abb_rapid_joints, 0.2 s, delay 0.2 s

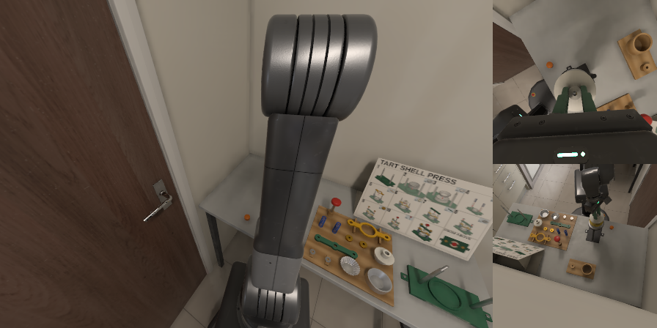R joints -4 17 108 15 45 -56, 437 5 234, 17 20 -97, 77 -64 0, 23. Torso joints 508. Base. Camera -86 20 760, 75 18 -63, 24 -97 0
MoveAbsJ [-4.1,17.5,108.0,15.2,45.0,-55.7], vmax, fine, tool0;
g_MoveTo 22.5;
Set_torso [507.7];
Set_base [0.0,0.0,0.0];

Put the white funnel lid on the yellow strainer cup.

MoveAbsJ [-3.9,21.6,110.1,17.1,39.0,-58.4], vmax, fine, tool0;
g_MoveTo 0.0;
Set_base [-0.1,-0.1,0.0];
